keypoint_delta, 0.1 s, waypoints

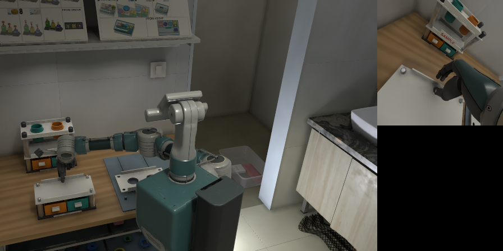R -462 992 1321, -3 100 -9, -34 7 94, 23, tips 15 28 124, 23 66 126, 6 66 125, -10 42 59, -22 41 53. Base. Camera 1092, 4 47 88, 100 -7 0

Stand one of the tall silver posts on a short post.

R499500501503499492499501505t500496500i500504500m500504500r500499504l501499503 B500500500
